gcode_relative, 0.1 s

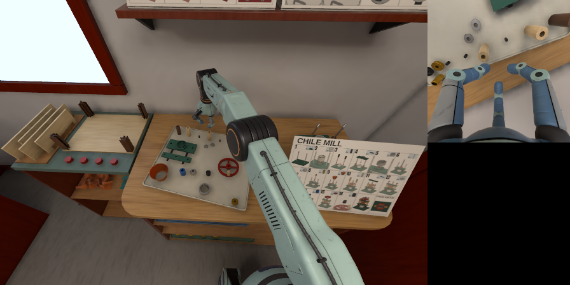R 668 281 102, 9 4 -99, 87 48 10, 36, tips 0 -26 147, 22 13 146, -22 13 146. Base. Camera 46 213 701, 63 4 -77, 5 -100 0

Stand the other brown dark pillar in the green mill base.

G91 G1 X0.0 Y0.0 Z0.0 A0.0 B0.0 C0.0 S35.5
M100 (base) 0.5 13.1 -0.1
